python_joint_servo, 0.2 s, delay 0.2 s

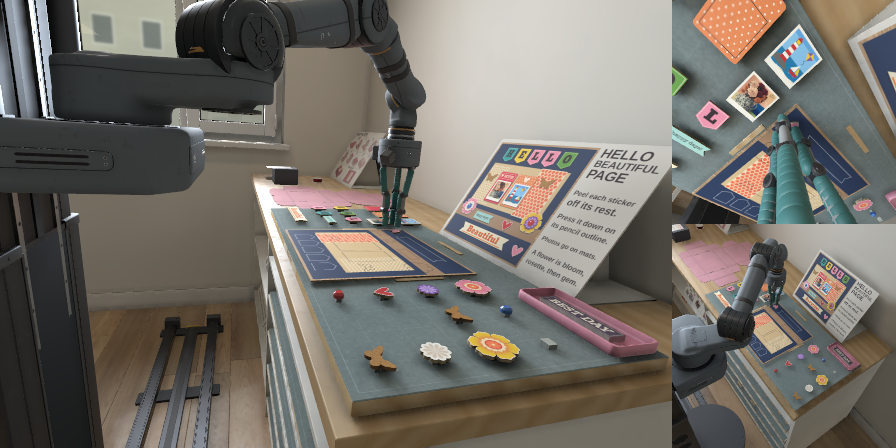R joints 17 -55 62 63 -18 64 -71, 589 245 48, -1 -1 -100, 100 2 -1, 20. Torso joints 751. Base. Camera 218 -562 251, 26 93 -25, 97 -25 7
arm.servo_j([0.301, -0.958, 1.087, 1.106, -0.307, 1.123, -1.235])
arm.gripper.move(0.020)
torso.move(0.751)
base.move(0.000, 0.000, 0.000)

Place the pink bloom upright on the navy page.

arm.servo_j([0.301, -0.956, 1.075, 1.110, -0.308, 1.133, -1.241])
